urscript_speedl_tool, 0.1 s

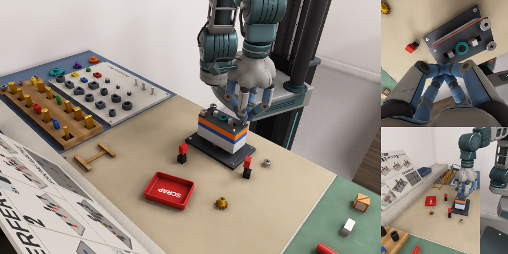R 151 409 613, 0 100 0, 44 0 90, 0, tips 0 -8 157, 10 0 157, 0 9 157, -9 0 157. Base. Camera 537, 2 60 80, 100 -3 0

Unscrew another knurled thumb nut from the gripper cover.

speedl(in_tool([0.003, 0.003, 0.015, 0.00, -0.01, 1.15]), a=5)
rq_move(255)
set_thumb([0.000, -0.140, 0.060])
set_index([0.177, 0.000, 0.096])
set_middle([0.000, 0.175, 0.095])
set_ring([-0.182, 0.000, 0.096])
set_base([0.000, 0.000, 0.00])
